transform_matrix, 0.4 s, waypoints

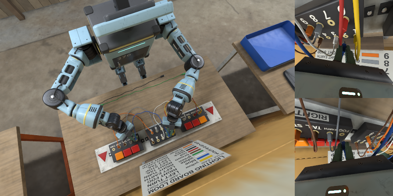R 615 -196 960, 58 31 -76, -48 88 -1, 11. L 681 17 960, 57 -34 -75, 52 86 0, 11. Base. Camera 689 -137 1885, -30 13 -95, 40 91 0
right matrix: -0.660 -0.480 0.578 0.615 -0.370 0.877 0.307 -0.196 -0.654 -0.011 -0.756 0.960; gripper: 0.011
left matrix: -0.644 0.515 0.566 0.681 0.389 0.857 -0.338 0.017 -0.659 0.003 -0.752 0.960; gripper: 0.011
base: 0.000 0.000 0.000

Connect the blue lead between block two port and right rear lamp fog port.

right matrix: -0.660 -0.481 0.577 0.616 -0.370 0.877 0.307 -0.197 -0.654 -0.011 -0.757 0.943; gripper: 0.000
left matrix: -0.644 0.515 0.566 0.680 0.389 0.857 -0.338 0.018 -0.659 0.003 -0.752 0.943; gripper: 0.000
